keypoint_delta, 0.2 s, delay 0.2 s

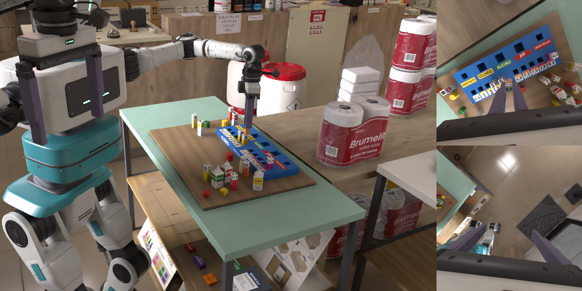R -258 330 720, 0 100 0, -49 0 -87, 128. L 130 649 1459, -1 100 0, 8 0 -100, 17. Base. Camera 788, 1 45 89, 100 -3 0

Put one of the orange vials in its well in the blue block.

R500500500500500500500500500 L517545473512501510495501490 B500500500
